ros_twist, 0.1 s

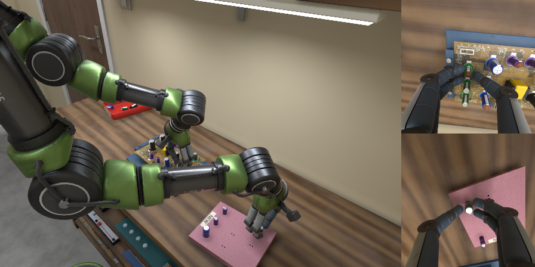R 476 -448 823, -5 1 -100, -99 15 5, 17, tips 0 -18 145, 12 17 146, -12 17 147. L 494 -123 841, 0 -5 -100, 2 100 -5, 14, tips 0 16 145, 12 -14 147, -12 -15 146. Base. Camera 38 -633 1415, 61 56 -56, 68 -73 1

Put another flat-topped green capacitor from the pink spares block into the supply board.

right_twist: {linear: {x: 0.000, y: 0.000, z: 0.000}, angular: {x: 0.00, y: 0.00, z: 0.00}}
right_gripper: {position: 0.018}
right_thumb: {thumb_x: 0.000, thumb_y: 0.000, thumb_z: 0.000}
right_index: {index_x: 0.000, index_y: 0.000, index_z: 0.000}
right_middle: {middle_x: 0.000, middle_y: 0.000, middle_z: 0.000}
left_twist: {linear: {x: -0.002, y: 0.010, z: -0.001}, angular: {x: 0.00, y: 0.00, z: 0.00}}
left_gripper: {position: 0.006}
left_thumb: {thumb_x: 0.000, thumb_y: 0.000, thumb_z: 0.000}
left_index: {index_x: 0.000, index_y: 0.000, index_z: 0.000}
left_middle: {middle_x: 0.000, middle_y: 0.000, middle_z: 0.000}
cmd_vel: {linear: {x: 0.000, y: 0.000}, angular: {z: 0.00}}
